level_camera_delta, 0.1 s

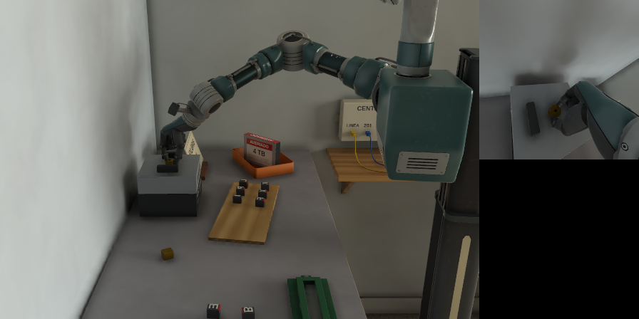R -202 544 1391, -11 99 -11, -76 -1 65, 11, tips 14 29 124, 15 66 125, 7 45 63, -10 43 56, -22 42 51. Base. Camera 690, 0 37 93, 100 1 0

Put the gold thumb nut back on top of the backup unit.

R501501498492560512489t504510498i501491498r500500500l500500500 B500500500
